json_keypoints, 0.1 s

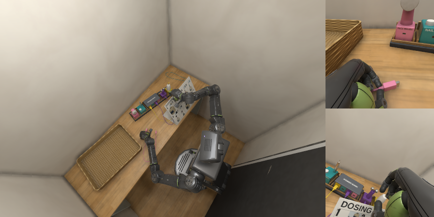R 476 -288 370, 32 -3 -95, 89 -35 31, 9, tips 17 30 107, 18 64 108, 6 44 74, -10 40 66, -22 39 60. L 629 9 -3, 17 -53 -83, -96 -27 -2, 0, tips 18 -36 106, 19 -54 108, 6 -43 72, -10 -40 65, -21 -39 58. Base. Camera 155 274 1449, 28 -36 -89, -86 -50 -7
{"right": {"points": [437.4, -284.0, 483.6, 462.9, -283.3, 365.5, 488.2, -293.2, 374.3], "thumb": [17.4, 30.2, 106.7], "index": [17.6, 64.0, 107.7], "middle": [6.1, 43.6, 73.7], "ring": [-9.6, 39.7, 65.6], "little": [-21.5, 39.3, 59.6]}, "left": {"points": [609.1, 72.4, 97.3, 619.3, 6.5, -2.9, 638.5, 11.8, -2.5], "thumb": [17.7, -36.0, 106.3], "index": [18.8, -53.8, 108.2], "middle": [6.3, -43.3, 72.5], "ring": [-10.1, -40.3, 64.6], "little": [-21.0, -39.3, 58.3]}, "base": [0.0, 0.0, 0.000]}

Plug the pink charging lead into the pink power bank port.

{"right": {"points": [437.0, -284.2, 483.8, 462.4, -283.3, 365.6, 488.0, -293.4, 374.6], "thumb": [17.7, 29.3, 106.9], "index": [17.3, 63.7, 107.6], "middle": [5.7, 44.1, 73.5], "ring": [-9.6, 40.0, 65.1], "little": [-21.4, 39.3, 59.7]}, "left": {"points": [608.9, 72.1, 97.2, 619.1, 6.2, -3.1, 638.3, 11.5, -2.6], "thumb": [17.6, -38.1, 105.6], "index": [19.8, -50.8, 106.2], "middle": [6.3, -43.3, 69.5], "ring": [-10.1, -40.3, 61.6], "little": [-20.5, -39.3, 56.5]}, "base": [0.0, -0.1, 0.000]}
